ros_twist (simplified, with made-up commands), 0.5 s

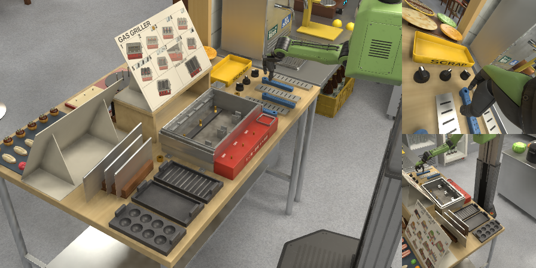R 484 -479 880, 0 -3 -100, 59 -81 3, 28, tips 15 17 124, 15 76 126, 6 44 74, -10 40 66. Base. Camera 64 1453 2008, 29 -75 -60, -93 -36 0

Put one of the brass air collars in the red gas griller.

twist: {linear: {x: 0.000, y: 0.000, z: 0.000}, angular: {x: 0.00, y: 0.00, z: 0.00}}
gripper: {position: 0.028}
thumb: {thumb_x: 0.000, thumb_y: 0.000, thumb_z: 0.000}
index: {index_x: 0.000, index_y: 0.000, index_z: 0.000}
middle: {middle_x: 0.000, middle_y: 0.000, middle_z: 0.000}
ring: {ring_x: 0.000, ring_y: 0.000, ring_z: 0.000}
cmd_vel: {linear: {x: 0.000, y: 0.000}, angular: {z: 0.429}}
